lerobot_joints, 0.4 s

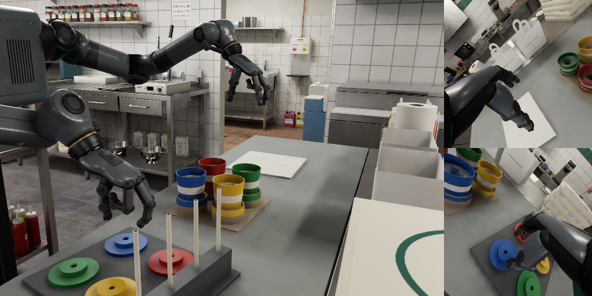R joints 54 65 -80 124 27 -63 82, 529 -116 77, -1 0 -100, 99 12 -1, 58, tips 17 9 124, 27 84 125, 6 84 124, -13 41 66. L joints 24 66 -5 102 65 -76 11, 610 407 241, -1 0 -100, -98 18 1, 92, tips 17 8 123, 29 -101 125, 6 -101 125, -13 -40 66. Torso joints 760. Camera 923 -662 392, -33 91 -26, 94 34 1
{"right_j1.pos": 53.8, "right_j2.pos": 64.9, "right_j3.pos": -80.0, "right_j4.pos": 124.2, "right_j5.pos": 27.0, "right_j6.pos": -62.5, "right_j7.pos": 82.3, "right_grip.pos": 61, "right_thumb_x.pos": 16.9, "right_thumb_y.pos": 9.4, "right_thumb_z.pos": 123.8, "right_index_x.pos": 26.9, "right_index_y.pos": 83.8, "right_index_z.pos": 124.7, "right_middle_x.pos": 5.6, "right_middle_y.pos": 84.4, "right_middle_z.pos": 124.1, "right_ring_x.pos": -13.1, "right_ring_y.pos": 40.5, "right_ring_z.pos": 66.4, "left_j1.pos": 23.8, "left_j2.pos": 66.0, "left_j3.pos": -5.4, "left_j4.pos": 102.2, "left_j5.pos": 65.5, "left_j6.pos": -75.7, "left_j7.pos": 11.2, "left_grip.pos": 96, "left_thumb_x.pos": 16.8, "left_thumb_y.pos": 7.8, "left_thumb_z.pos": 123.5, "left_index_x.pos": 28.5, "left_index_y.pos": -100.7, "left_index_z.pos": 124.8, "left_middle_x.pos": 5.6, "left_middle_y.pos": -100.9, "left_middle_z.pos": 124.6, "left_ring_x.pos": -13.1, "left_ring_y.pos": -40.2, "left_ring_z.pos": 66.4, "t1.pos": 759.6}

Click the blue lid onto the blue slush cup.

{"right_j1.pos": 52.7, "right_j2.pos": 64.0, "right_j3.pos": -80.5, "right_j4.pos": 122.9, "right_j5.pos": 25.5, "right_j6.pos": -61.8, "right_j7.pos": 82.6, "right_grip.pos": 51, "right_thumb_x.pos": 16.9, "right_thumb_y.pos": 14.4, "right_thumb_z.pos": 123.8, "right_index_x.pos": 26.9, "right_index_y.pos": 78.8, "right_index_z.pos": 124.7, "right_middle_x.pos": 5.6, "right_middle_y.pos": 79.4, "right_middle_z.pos": 125.1, "right_ring_x.pos": -13.2, "right_ring_y.pos": 40.5, "right_ring_z.pos": 66.4, "left_j1.pos": 23.9, "left_j2.pos": 65.9, "left_j3.pos": -5.6, "left_j4.pos": 102.1, "left_j5.pos": 65.4, "left_j6.pos": -75.8, "left_j7.pos": 11.5, "left_grip.pos": 96, "left_thumb_x.pos": 16.9, "left_thumb_y.pos": 7.8, "left_thumb_z.pos": 123.7, "left_index_x.pos": 28.5, "left_index_y.pos": -100.7, "left_index_z.pos": 124.8, "left_middle_x.pos": 5.6, "left_middle_y.pos": -100.9, "left_middle_z.pos": 124.5, "left_ring_x.pos": -13.3, "left_ring_y.pos": -40.3, "left_ring_z.pos": 66.3, "t1.pos": 759.6}
